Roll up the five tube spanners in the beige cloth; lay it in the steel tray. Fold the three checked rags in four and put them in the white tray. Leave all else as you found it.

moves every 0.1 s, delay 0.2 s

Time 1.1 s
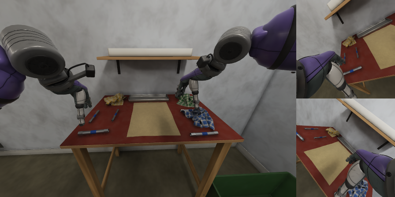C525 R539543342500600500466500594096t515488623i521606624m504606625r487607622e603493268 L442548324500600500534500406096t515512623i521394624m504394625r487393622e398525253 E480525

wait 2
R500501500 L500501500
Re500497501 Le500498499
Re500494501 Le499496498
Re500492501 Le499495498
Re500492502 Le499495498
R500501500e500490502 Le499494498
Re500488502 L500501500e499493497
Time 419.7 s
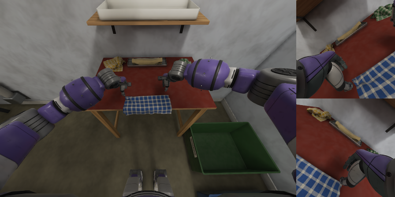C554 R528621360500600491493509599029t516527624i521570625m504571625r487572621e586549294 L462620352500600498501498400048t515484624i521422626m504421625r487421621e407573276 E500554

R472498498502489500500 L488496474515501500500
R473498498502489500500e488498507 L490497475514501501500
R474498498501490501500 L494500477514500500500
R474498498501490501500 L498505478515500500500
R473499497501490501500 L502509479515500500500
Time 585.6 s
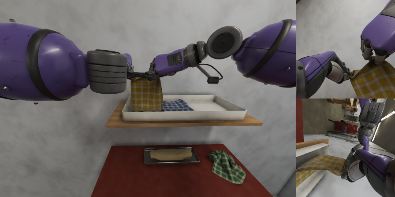C520 R508512351474541587404500471000t515539625i522552626m503550626r488547622e600510274 L481512351501561579514579440000t514459624i526453625m505454625r487454621e411500279 E500520

R501520503498500499500 L501520503497500500500
R501515508497500499500 L501515509495500500500
R502514514495501498500 L501513515492500500500
R502510519494501498500 L501509519491500500500
R501508521493501498500 L502508521491500500500
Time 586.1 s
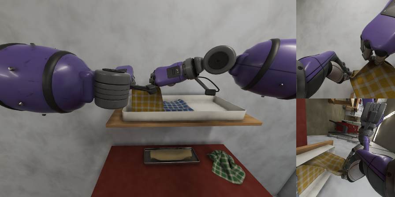C520 R508522353474543586404500471000t515539625i522552626m503550626r488547622e601514275 L481522353501564577515576436000t514459624i526453625m505454625r487454621e411503282 E500520

R501508520493501498500 L502508521491500500500e507500505
R502509520493501498500 L502509520491500500500e509499505
R502510519494501498500 L501510519491500500500
R501510518495502499500 L501511519492500500500
R501513518495502499500 L501513519492500500500
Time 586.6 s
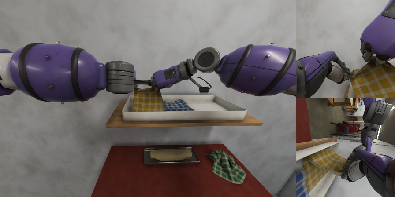C520 R509528362477554581404500473000t515539625i522552626m503550626r488547622e594515282 L482527363500576565515564425000t514459624i526453625m505454625r487454621e415504284 E500520

R501513518494502498500 L501513518492500500500
R501513518494501498500 L502513518492501500500
R501513518494501498500 L501513518493500500500
R501515516495502499500 L501515517493500500500
R501515515495502499500 L501515515494500500500e510504506
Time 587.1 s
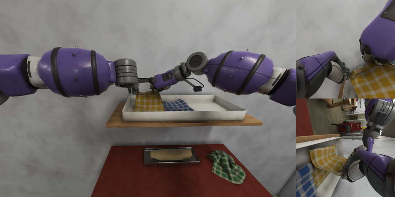C520 R510534372481563575403500475000t515539625i522552626m503550626r488547622e587517288 L483534372500585552514552416000t514459624i526453625m505454625r487454621e420507288 E500520

R501517515494502498500 L500517514494500500500
R500516514494501498500 L500516514494500500500
R500518514494502498500 L499519514494500500500
R500518513494502499500 L500518513494500500500
R500518512494502498500 L500518512494500500500
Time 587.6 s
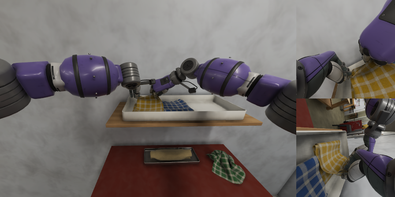C520 R510543380484571568403500477000t515539625i522552626m503550626r488547622e579520294 L483543380500591542515541410000t514459624i526453625m505454625r487454621e425510293 E500520

R500518511494502498500 L500518511494500500500
R500515508495502499500 L500515508494500500500
R500512505496501499500 L499511505496500500500
R500506503 L500505502
R500502501 L500503500
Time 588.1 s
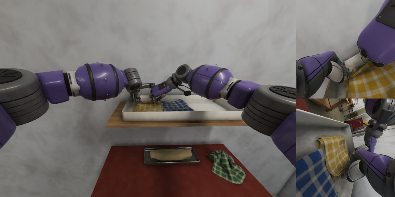C520 R510552385488578561402500480000t515539625i522552626m503550626r488547622e569524298 L483553386500595531515531406000t514459624i526453625m505454625r487454621e430515296 E500520

R501500501500501500500
hold
hold
Rt503522491i497485494 L499502501t503480492m500505497r500499500
R502500501t502514494i498492497m501498498r499505501 Lt502488495i494506497m500499499r500495501
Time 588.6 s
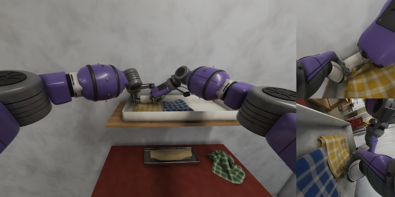C520 R510554386489580559402500481000t515539625i522552626m503550626r488547622e568525299 L483554386501595530515530406000t514458624i526453625m505454625r487454621e431516297 E500520

R503500501t501498499i500509501m501511500r500511500 L499501501t501502499i495494500m499486502r500488501
R504499501t502487500i502515500m501520501r499520500 L498501500t501513501i496485501m499484501r500486500
R504499500t502485500i501519500m501518500r500516500 L498500500t503516502i498484500m500488501r500485499
R503498500i500514497m500512499r501510499 L499498500t502514501i498486499m500491499
R503499499t500494500i500507499m500503499r501506500 L499498500t501506500i499494499r500495500
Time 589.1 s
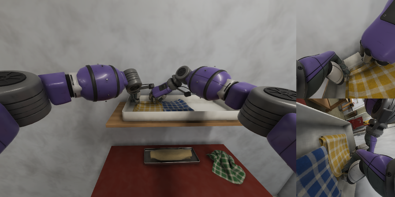C520 R512554386489580559402500481013t515533624i521560627m504563626r487561622e568525298 L483554386500595530515529406007t514464624i522443625m503441626r487441622e431516296 E500520

R503499500t500499500 L499499500t500501500i500499500
R503500500 L499499500
Ri500499500
Li500501500
R500500500
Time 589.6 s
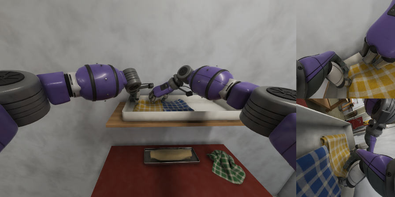C520 R513553386489580560402500481031t515524624i521570626m504570625r488570622e569524298 L482553386500595530514530406023t515472624i521434625m504435625r487434622e430516296 E500520

hold
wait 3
R500501500
hold
hold
hold
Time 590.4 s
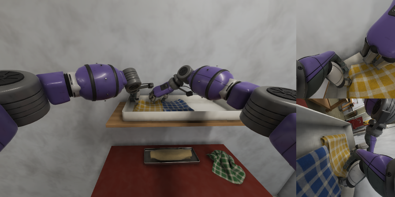C520 R513553386489580560402500481030t515524624i521569626m504569625r488570622e569524298 L482553386500595530515530406023t515472625i521435625m504435625r487434622e430516296 E500520

R505498499 L499496499e500494499
R510496499 L498490499
R515492497 L498484496
R516486494 L498479494
R513483491 L497480491
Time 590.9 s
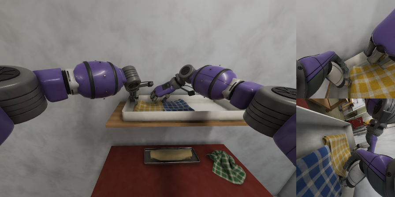C520 R516552385489580560402500481030t515524624i521569626m504569625r488570622e571524297 L482550385500595530514530406023t515472625i521435625m504435625r487434622e430514295 E500520

R509480490 L497480489
R507479489 L498480488
R507479488 L497480487
R507480486 L497482486
R507480484 L497483484e493487491
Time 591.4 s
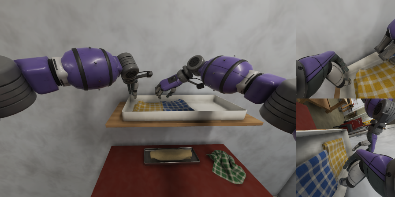C520 R522542380489579560402500481030t515524624i521569626m504569625r488570622e577520294 L481540380500595530515530406023t515472625i521435625m504435625r487434622e427509293 E500520

R506481483 L497484483
R505481483 L496483483
R505482483 L497484483499500500500
R505481483 L496484484
R505481482 L496484484
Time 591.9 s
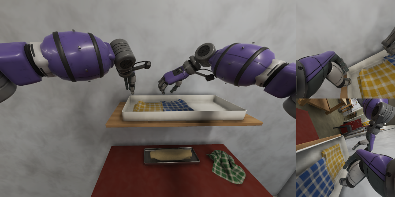C520 R525533372489579560402500481030t515524624i521569626m504569625r488570622e584515289 L479531372500595530515530406023t515472625i521435625m504435625r487434622e423504288 E500520

R505482483 L497484484
R504485486 L498487486
R503489490 L498491490
R501494495 L499496495
hold
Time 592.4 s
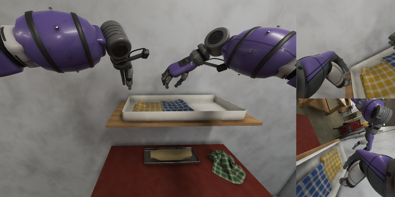C520 R527524364489579560402500481030t515524624i521569626m504569625r488570622e589511284 L477524365500595530515529406023t515472625i521435625m504435625r487434622e419500284 E500520

hold
hold
hold
B499498500
B499494500
B500490500
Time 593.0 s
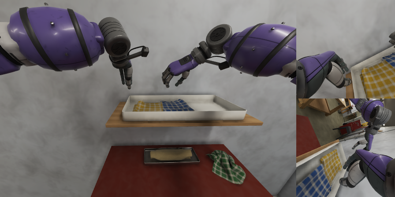C520 R528523363489580560402500481030t515524624i521569626m504569625r488570622e590510283 L477523363500596529515529405023t515472625i521435625m504435625r487434622e419499283 E500520

B500486500
B500483500
B500479500
R501500499 B500476500
B500473500
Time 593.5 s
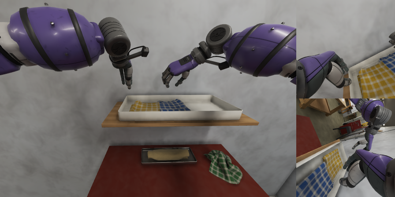C520 R528523363489580559402500481030t515524624i521569626m504569625r488570622e590510283 L477523363500596529515529405023t515472625i521435625m504435625r487434622e419499283 E500520

B500470500
B500467500
B500465499
B500463499
B500461500
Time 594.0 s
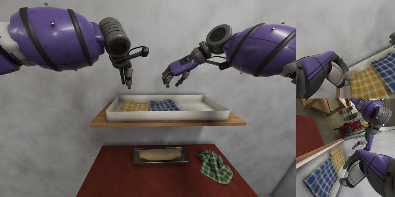C520 R528523363489580560402500481030t515524624i521569626m504569625r488570622e590510283 L477523363500596529515529405023t515472625i521435625m504435625r487434622e419499283 E500520

B500461500
B500461500
B500460500
B500459500
B500461500
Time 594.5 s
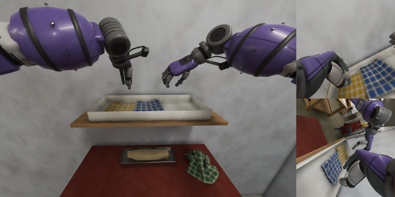C520 R528523363489580560402500481030t515524624i521569626m504569625r488570622e589510283 L477523363500596529515529405023t515472625i521435625m504435625r487434622e419499283 E500520

B500462500
B500463500
B500465499
B500466499
B500469500
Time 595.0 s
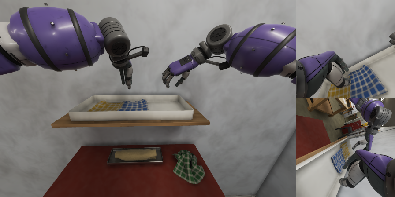C520 R528523363489580560402500481030t515524624i521569626m504569625r488570622e589510283 L477523363500596529515529405023t515472625i521435625m504435625r487434622e418499283 E500520

B500472500
B500475500
B500478500
B500482500
B500486500
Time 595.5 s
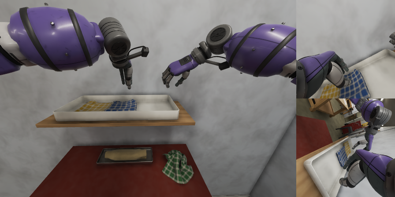C520 R528523363489580560402500481030t515524624i521569626m504569625r488570622e589510283 L477523363500596529515529405023t515472625i521435625m504435625r487434622e419499283 E500520

B500490500
B500494500
hold
hold
L499500498i500499500r500499500
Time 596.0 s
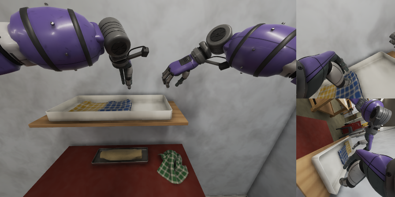C520 R528523363489580560402500481030t515524624i521569626m504569625r488570622e590510283 L477523363500596529515529405023t515472625i521435625m504435625r487434622e419499283 E500520

L501500490t500503500i500497500m500497500r500497500
L503500480
L504500467t500502500
L504500457
L504500453e488490485
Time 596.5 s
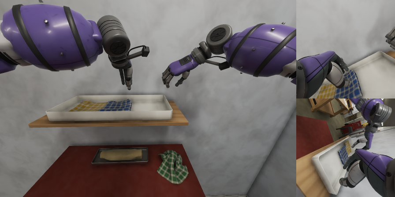C520 R528523363489580559402500481030t515524624i521569626m504569625r488570622e590510283 L477523359500595530515529406027t515474625i521432625m504432625r487432622e417499282 E500520

L505502453e490490485
L507507457499502501500e492493489
L509512462499504501500e493497493
L511523469498507501500e494504499
L512530474497509501500e495507502
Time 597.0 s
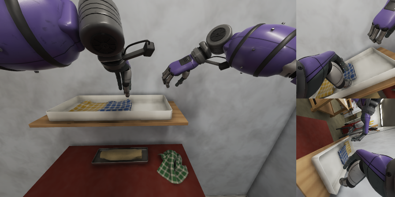C520 R528523363489580560402500481030t515524624i521569626m504569625r488570622e590510283 L480523339500595530514530406028t515475625i521432625m504432625r487431622e411495276 E500520

L513536481497511502500e497509505
L515539484498512502500
L516543486498512502500
L515543489498512501500
L514544493497511501500
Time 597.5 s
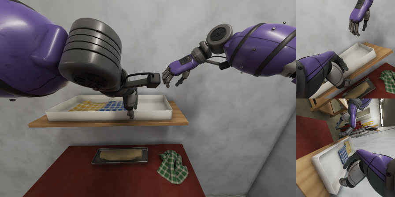C520 R528523363489580559402500481030t515524624i521569626m504569625r488570622e590510283 L486537324502596527499527404028t515475625i521432625m504432625r487431622e409499276 E500520

L513546496498510501500e504520515
L512545498498509501500e505520514
L511545500498508500500e505523514
L511548501498508500500e506527516
L511547502499508500500e506528515
